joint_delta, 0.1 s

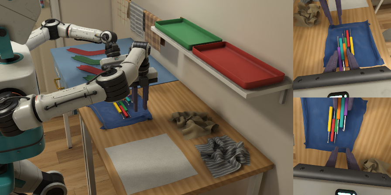R joints 105 15 -100 73 -73 86 -34, 529 -54 836, 0 4 -100, 100 0 0, 30. L joints 96 46 -95 92 -61 63 -47, 510 99 831, 4 -58 -82, -100 -6 0, 33. Torso joints 198. Base. Camera 96 -1138 1554, 34 80 -50, 92 -39 0

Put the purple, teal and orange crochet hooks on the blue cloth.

R495489495457494511468500 L501485499530488485529493 B500500500
